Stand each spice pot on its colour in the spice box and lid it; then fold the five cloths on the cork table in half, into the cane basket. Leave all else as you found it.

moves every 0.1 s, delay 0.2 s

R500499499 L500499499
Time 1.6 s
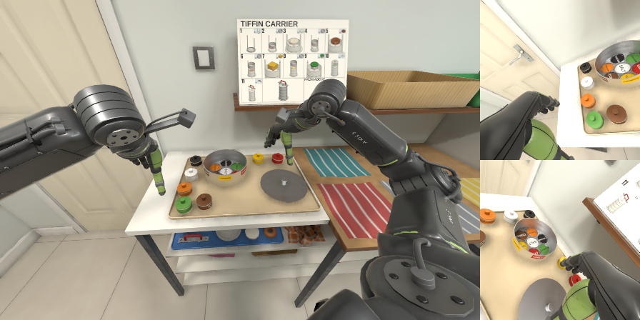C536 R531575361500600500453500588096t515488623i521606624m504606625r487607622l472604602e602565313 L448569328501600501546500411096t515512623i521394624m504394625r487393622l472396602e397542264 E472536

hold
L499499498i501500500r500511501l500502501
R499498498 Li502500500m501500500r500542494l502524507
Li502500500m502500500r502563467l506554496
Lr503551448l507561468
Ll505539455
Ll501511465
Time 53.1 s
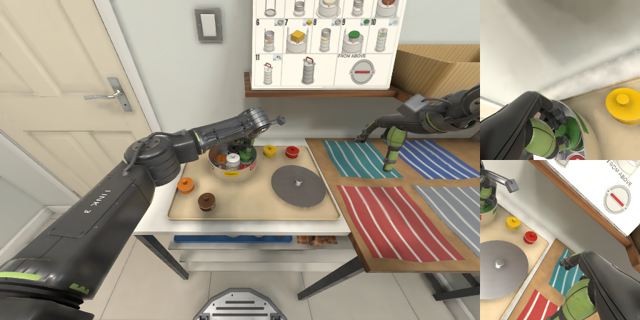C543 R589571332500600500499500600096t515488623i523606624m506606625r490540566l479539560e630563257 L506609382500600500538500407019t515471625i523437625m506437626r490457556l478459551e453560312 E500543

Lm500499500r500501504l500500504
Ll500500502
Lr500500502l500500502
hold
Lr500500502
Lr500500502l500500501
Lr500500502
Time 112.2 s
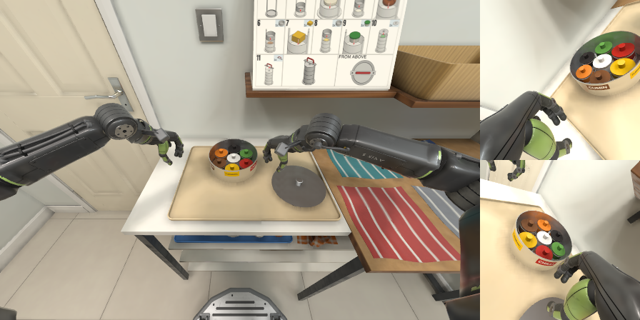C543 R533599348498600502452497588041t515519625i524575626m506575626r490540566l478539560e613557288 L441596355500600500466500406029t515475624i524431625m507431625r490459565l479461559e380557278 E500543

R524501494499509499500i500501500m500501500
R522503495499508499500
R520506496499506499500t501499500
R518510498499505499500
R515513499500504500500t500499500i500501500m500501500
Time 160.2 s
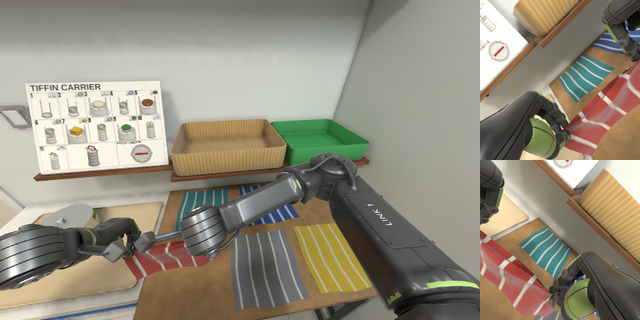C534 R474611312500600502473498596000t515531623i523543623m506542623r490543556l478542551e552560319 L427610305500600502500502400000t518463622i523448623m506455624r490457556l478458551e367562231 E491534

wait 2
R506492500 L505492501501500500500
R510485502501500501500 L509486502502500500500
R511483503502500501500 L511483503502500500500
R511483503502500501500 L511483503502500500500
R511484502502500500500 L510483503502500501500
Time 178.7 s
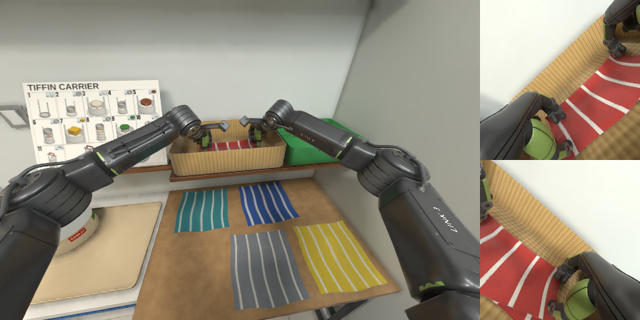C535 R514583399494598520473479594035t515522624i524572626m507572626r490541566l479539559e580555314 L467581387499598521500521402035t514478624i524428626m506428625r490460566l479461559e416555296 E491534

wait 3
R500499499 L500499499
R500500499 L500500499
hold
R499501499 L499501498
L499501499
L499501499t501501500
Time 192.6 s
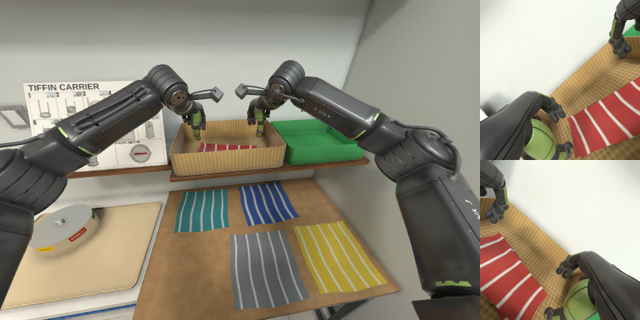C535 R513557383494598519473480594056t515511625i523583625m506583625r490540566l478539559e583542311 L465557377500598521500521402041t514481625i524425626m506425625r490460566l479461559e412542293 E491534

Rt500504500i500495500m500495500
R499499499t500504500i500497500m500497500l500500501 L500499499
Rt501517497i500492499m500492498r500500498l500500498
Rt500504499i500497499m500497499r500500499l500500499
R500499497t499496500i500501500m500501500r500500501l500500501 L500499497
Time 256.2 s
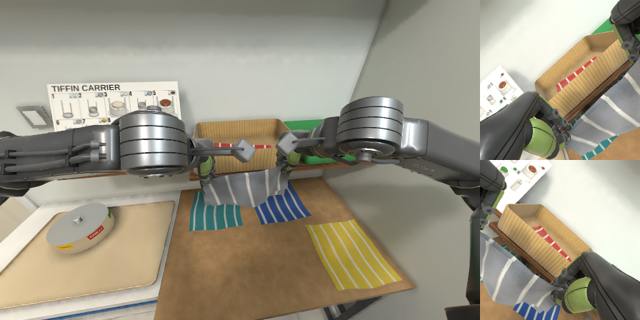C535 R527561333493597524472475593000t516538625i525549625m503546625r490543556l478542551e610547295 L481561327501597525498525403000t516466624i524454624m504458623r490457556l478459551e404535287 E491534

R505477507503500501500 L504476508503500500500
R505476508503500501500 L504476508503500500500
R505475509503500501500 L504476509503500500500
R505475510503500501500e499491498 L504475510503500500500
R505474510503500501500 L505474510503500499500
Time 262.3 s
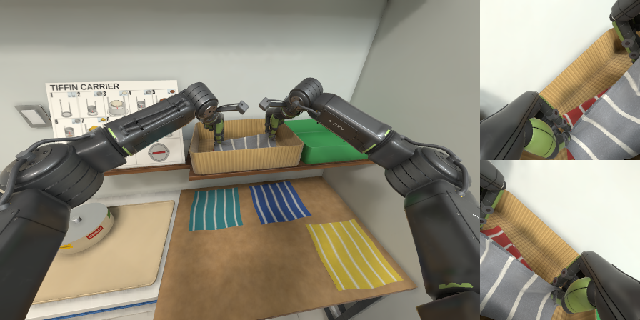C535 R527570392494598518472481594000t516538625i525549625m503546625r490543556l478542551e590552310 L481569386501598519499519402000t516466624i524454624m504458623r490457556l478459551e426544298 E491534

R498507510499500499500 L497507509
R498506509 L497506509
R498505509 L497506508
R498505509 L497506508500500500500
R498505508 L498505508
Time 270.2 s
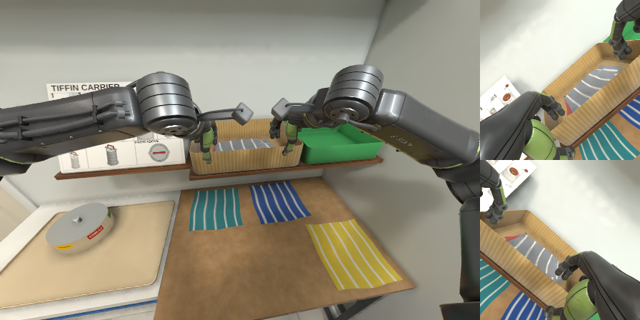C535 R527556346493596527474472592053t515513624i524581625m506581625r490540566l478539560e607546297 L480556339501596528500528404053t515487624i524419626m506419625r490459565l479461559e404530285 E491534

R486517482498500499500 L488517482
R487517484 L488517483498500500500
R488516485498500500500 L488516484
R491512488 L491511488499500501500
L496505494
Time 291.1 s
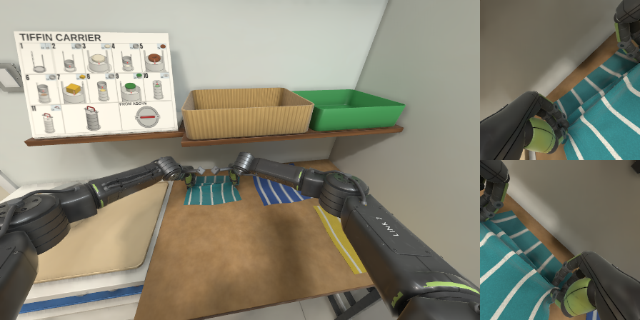C535 R492629388499600507473493596000t518540622i523555623m503545624r490543556l478542551e562573317 L444627384499600508500508400000t517455621i524447624m505461621r490457556l478458551e405565291 E491534

R502490493507499502500 L501490491507500500500
R501490493507500502500 L502490491507501500500
R501490492508500502500 L501490491508501500500
R501489491508499502500 L501490490509500500500
R502488490507499502500 L502489489508500499500e489499492
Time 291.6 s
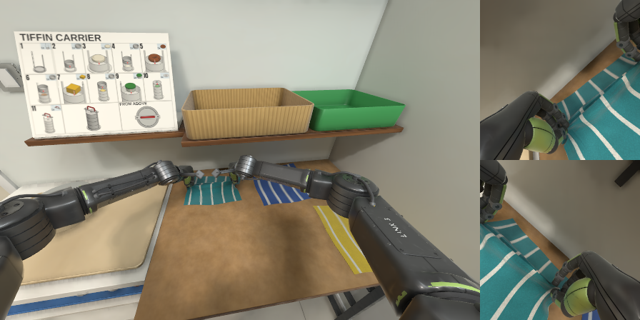C535 R492624386495598518473481594000t518540622i523555623m503545624r490543556l478542551e569573316 L445623381499598520499520402000t517454621i524447624m505461621r490457556l478458551e398565287 E491534

R502488489506500502500 L502488489506500499500e491498493
R502489488505500502500 L502488488504500500500
R502489489504500501500 L503490487504500500500
R501491489503500501500 L502491488504500500500
R501490489503500501500 L501490489503501500500
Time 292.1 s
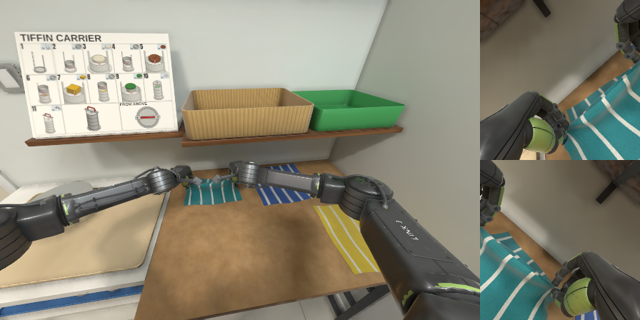C535 R492619381491595530473469591000t518540622i523555623m503545624r490543556l478542551e575573315 L445618376500595531499531405000t517454621i524447624m505462620r490457556l478458551e392566282 E491534

R502491490503500501500 L501491490503500500500
R502492490503500501500 L502492490503500500500
R502492491503500500500 L502493491502500500500
R501493492502500500500 L502493492502500500500
hold
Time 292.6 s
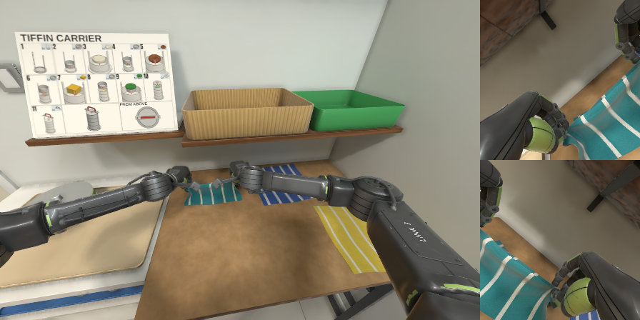C535 R493614376490593535474463589000t518540622i523556623m503545624r490543556l478542551e579573314 L446613371500593537499537407000t517454621i524447624m505462620r490457556l478458551e389566278 E491534

R500498498
L500499499
hold
hold
R502496494 L502496494
R503493490 L503493490
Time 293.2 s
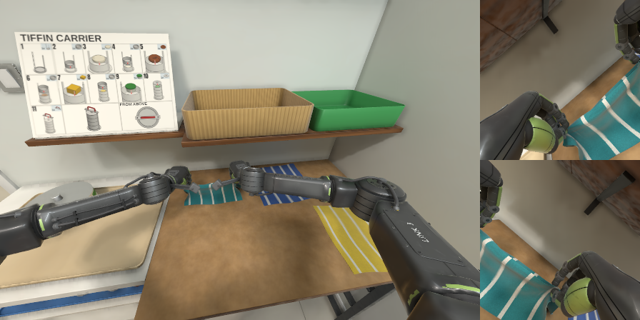C535 R493613375490593537474462589000t518540622i523556623m503545624r490543556l478542551e579573313 L446612369500592538499538408000t517454621i524447624m505462620r490457556l478458551e388566278 E491534

R504491488 L504491488
R504491487 L505491487e497493498
R504491487 L504490486
R504490486 L504490486
R504489486 L505489485
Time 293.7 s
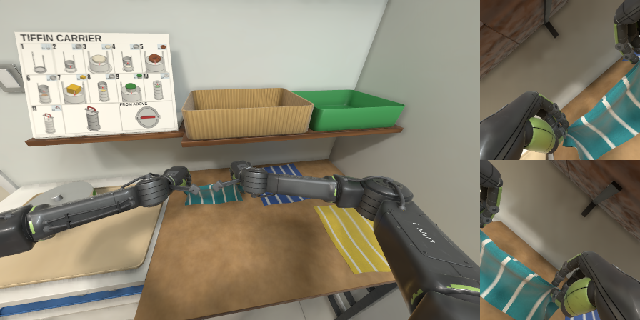C535 R495609369490592537474462589000t518540622i523556623m503545624r490543556l478542551e583571313 L448608364500592539499539408000t517454621i524447624m505462620r490457556l478458551e386563276 E491534

R504490485 L505490484499500500500
R505490484499500500500 L504489484
R505489483 L505489483
R505488482 L506489482
R505488482 L506488482
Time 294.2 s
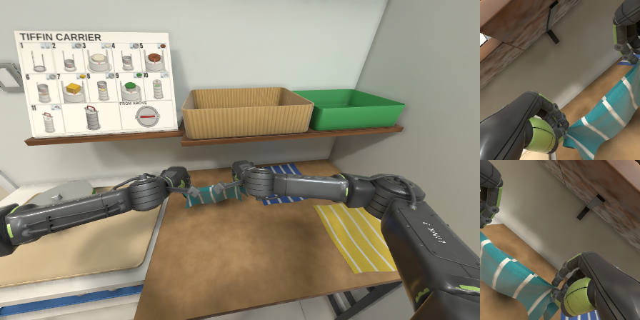C535 R497604362490593536474462589000t518540622i523556623m503545624r490543556l478542551e586569312 L450603356500593538499538407000t517454621i524447624m505462620r490457556l478458551e384561274 E491534

R506488483499500500500 L507487482499500500500
R507489482 L508488482498500500500e500491501
R509489482498500499500e504497497 L509489482498500501500e502490502
R510489484497500499500e507492497 L510490483497500501500e502491504
R508492487497500499500e506492498 L509492486497500500500
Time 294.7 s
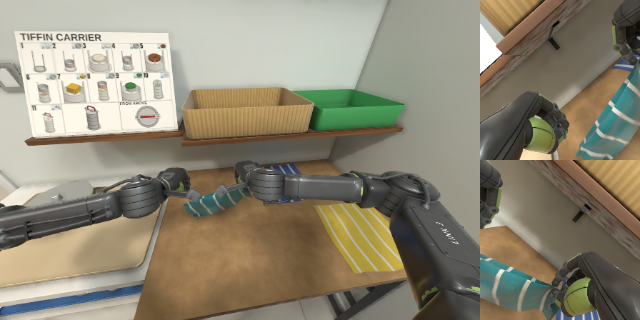C535 R501598352490593535474463589000t518540622i523556623m503545624r490543556l478542551e590566310 L454597346500593536499536407000t517454621i524447624m505462620r490457556l478458551e384557273 E491534

Lm500495501
hold
hold
Lt499498500i499505499m501495503r500499498l500499499
Lt498507502i500501500m501492505
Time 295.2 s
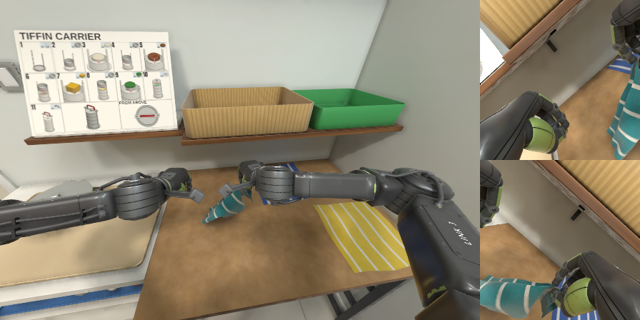C534 R503595348491594532473467590000t518540622i523556623m503545624r490543556l478542551e591563310 L457594342500594534499534406000t517453621i524446625m505460619r490457556l478458551e384555274 E491534

Lt498508502m501492505r500500501l500501501
Lr500501503l501502503
Lm500494503r500502504
Lr500501503l501501503
Lr500501502
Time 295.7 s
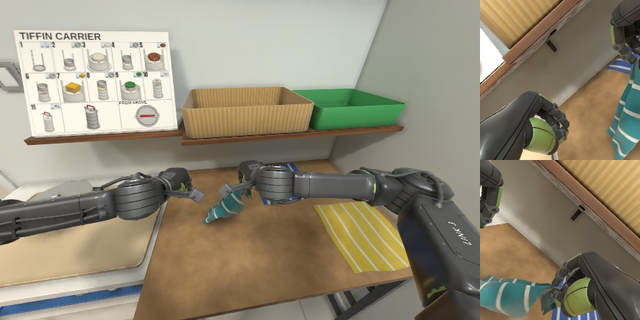C535 R503595348491594532473467590000t518540622i523556623m503545624r490543556l478542551e591563310 L457594342500594534499534406000t517457622i524446625m505457622r490457557l478459552e384555274 E491534

hold
Lt498504502i500504500m500494503r500501507l500501506
hold
Lr500501505
Lt499499501
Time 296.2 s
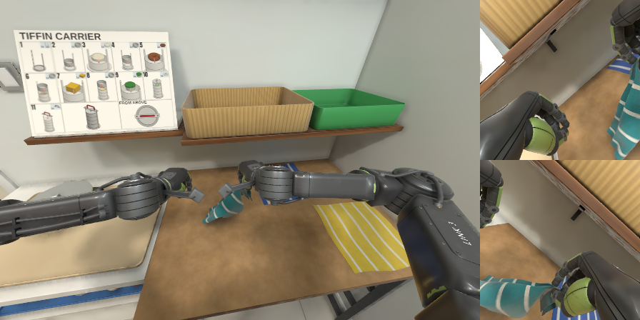C535 R503595348491594532473467590000t518540622i523556623m503545624r490543556l478542551e591563310 L457594342500594534499534406000t516460623i524448625m505452624r490459563l478460557e384555274 E491534

Lm501499500
Lt500497500m501500500
Li499501500m501501500
R501497498 L500499498500500499500m500502499
R502495496 L501499495499501497500t500500499i500499500m500499500
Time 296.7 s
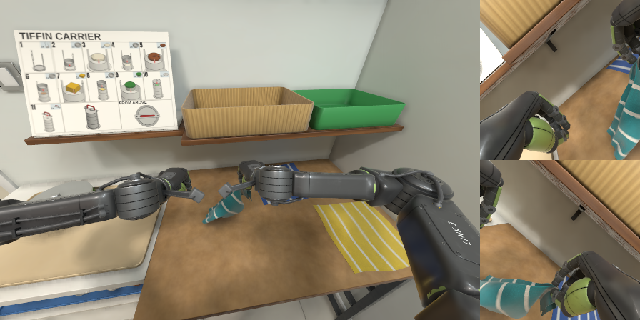C535 R503595348491594532473467590000t518540622i523556623m503545624r490543556l478542551e591563310 L457594342500594534499534406000t515460624i524450625m506449625r490460566l478461560e384555274 E491534

R503493494499500500500 L502500492497502495500t500505500i501494500m500492500
R503492493 L502501491497502494500t500507500i501490501m500490500
R504491493498500500500 L501501491497502493500t500508501i500488501m500490500
R504490494 L502501491496502493500t500507500i499492500m500493500
R504490493499500499500 L502501491496502493500t500507500i499493499m500493500
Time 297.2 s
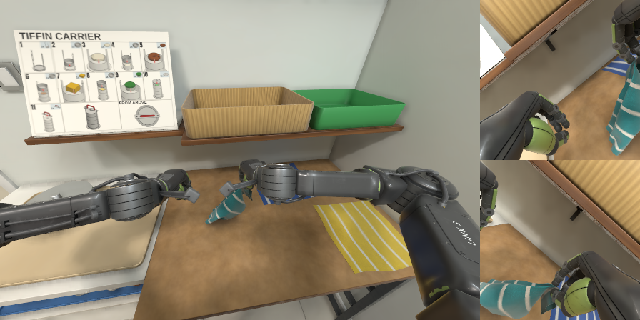C534 R504592346491595531473468591000t518540622i523556623m503545624r490543556l478542551e593561309 L458595339508595530499530405008t515465624i524442626m506442625r490460566l478461560e381556270 E491534

R504491492498500499500 L502501491497502493500t500506500i500494499m500494500
R505490492 L502501490497502493500t500507500i500493500m500493500
R505489492498500500500 L502501489496503492500t500507500i500494500m500494500
R505489492498500500500 L503501489495503491500t500508500i500493500m500493500
R505489491498500500500 L503501489496503491500t500507500i500493500m500493500
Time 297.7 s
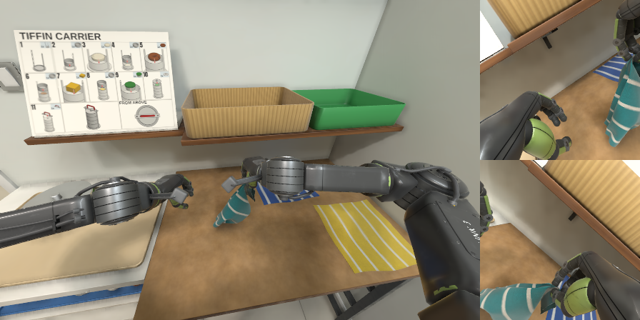C534 R507587343492596528473471592000t518540622i523556623m503545624r490543556l478542551e594558308 L459596334522595523499524403029t515475624i524431625m506431625r490460566l478461560e378558265 E491534

R505488491498501499500 L503502489496503491500t500507500i500493500m500493500
R505488492498501499500 L503503490495502491500t500507500i500493500m500493500
R505487492498500500500 L504503491495502491500t500506500i500494500m500494500
R506487493498500500500 L505503493496502490500
R506487493497500499500 L505503494496502490500
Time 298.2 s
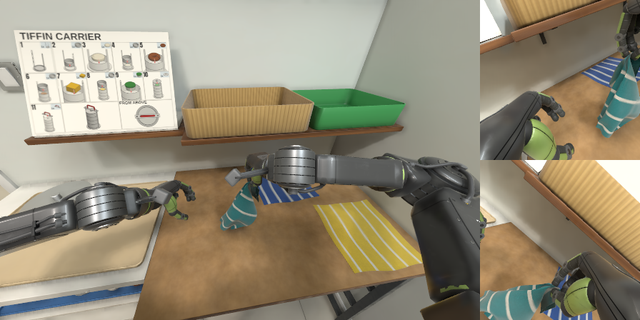C534 R510581338493597524474475593000t518540622i523556623m503545624r490543556l478542551e596554307 L462597328541591512497515401052t515486624i524419625m506419625r490460566l478461560e374560259 E491534

R505486494496500499500 L506504496496501490500
R505486495496500499500 L507505498497500490500
R504487496497500499500 L507505499497500490500
R504487496497500499500 L506504499497501491500
R504487496497500499500 L506504499497501492500
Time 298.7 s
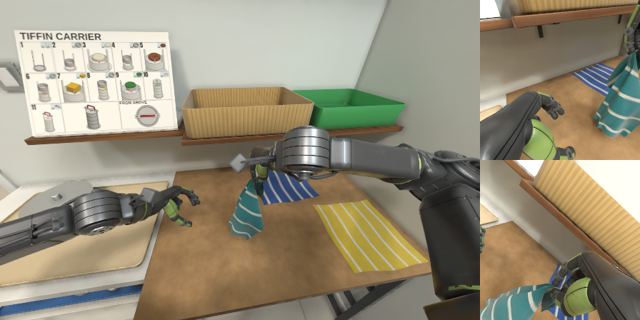C534 R513575335495598519473481594000t518540622i523556623m503545624r490543556l478542551e597550307 L465600326556583506497509400055t515488624i524418625m506418625r490460566l478461560e373564256 E491534

R504487496497500499500 L506504498497500492500e501502500
R504489496497500499500 L506504498497500492500
R504489497497500500500 L505503499498501492500
R504489497497500500500 L505504499498501493500
R504490497497500499500 L505503499498500494500
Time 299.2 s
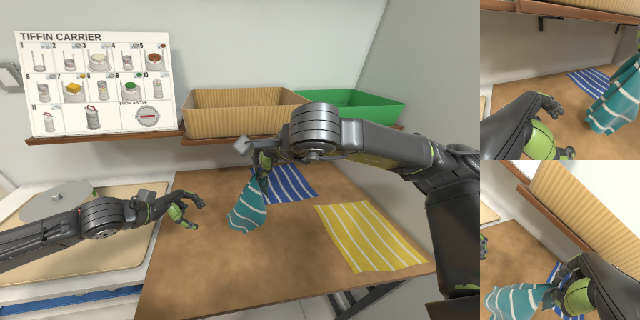C534 R515569334497599513473487595000t518540622i523556623m503545624r490543556l478542551e597546306 L469602326568573501497504400055t515488624i524418625m506418625r490460566l478461560e373566255 E491534

R503491497 L506504498497500494500
R503492497498500500500 L505502499498500494500
R502495498 L502501499
hold
hold
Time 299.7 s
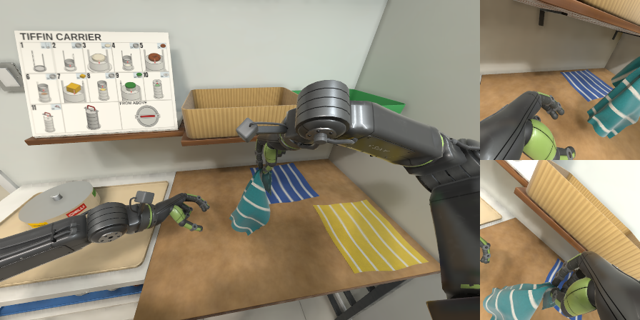C534 R516564332497600508473491596000t518540622i523556623m503545624r490543556l478542551e597544305 L471604325577564497497500400055t515488624i524418625m506418625r490460566l478461560e373569255 E491534

hold
hold
hold
hold
hold
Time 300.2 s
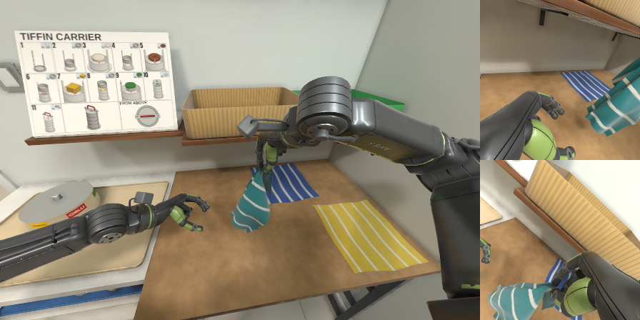C534 R516564333497600508473492596000t518540622i523556623m503545624r490543556l478542551e597544306 L471604325576564497497500400055t515488624i524418625m506418625r490460566l478461560e373569255 E491534

hold
hold
hold
hold
hold
hold
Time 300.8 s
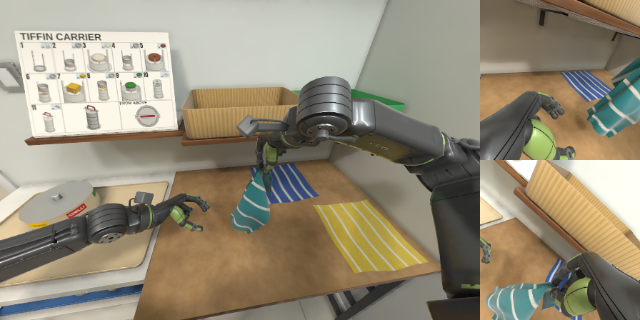C534 R516564333497600508473492596000t518540622i523556623m503545624r490543556l478542551e597544306 L471604325576564497497500400055t515488624i524418625m506418625r490460566l478461560e373569255 E491534

hold
hold
hold
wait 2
L504498501500503500500
L508497504500507499500
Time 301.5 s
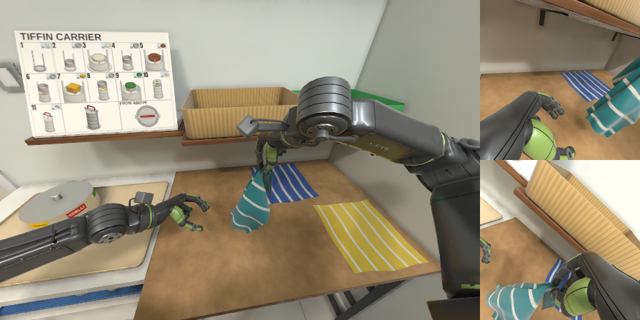C534 R516564333497600508473492596000t518540622i523556623m503545624r490543556l478542551e597544306 L471604325576564497497500400055t515488624i524418625m506418625r490460566l478461560e373569255 E491534

L509496505499508499500
L509495506499507499500t500501500
L509495506500508499500
L509496505500508498500e508497514
L510495506500509498500e508500514
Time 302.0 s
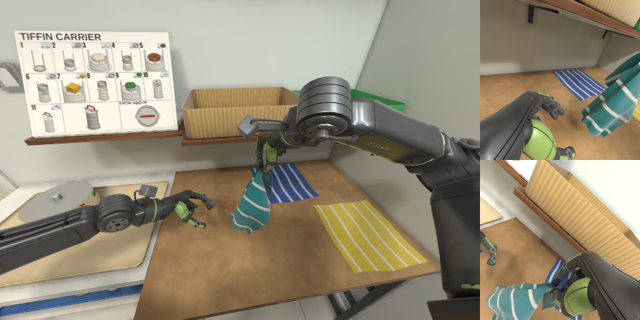C534 R516564333497600508473492596000t518540622i523556623m503545624r490543556l478542551e597544305 L475602328576563488485499401056t515488624i524418625m506418625r490460566l478461560e376566261 E491534

L511495507500509499500i500499500
L512495507499510499500
L512494507499511498500
L513494507500511498500
L513495508500511498500t500501500m500499500
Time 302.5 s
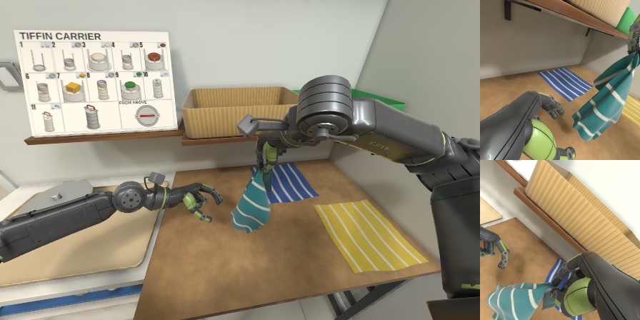C534 R516564332497600508473492596000t518540622i523556623m503545624r490543556l478542551e597544305 L481600331575561473467499406056t515489624i524417625m506418625r490460566l478461560e382569270 E491534

L513495508500511498500
L513495507500510498500
L513497504500509499500
L513500501500508499500
L512503498
